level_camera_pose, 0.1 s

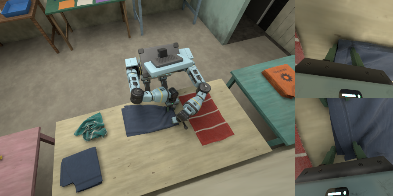R 176 1184 563, 1 96 -27, -95 -7 -29, 53. L 205 1184 441, -12 98 14, -96 -8 -27, 43. Base. Camera 2000, -3 86 50, 100 4 0
R544796391501596473405493471053 L551796360488598514404492473043 B500500500

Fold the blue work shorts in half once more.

R543797390500596473405492471043 L551797360488598514404492473039
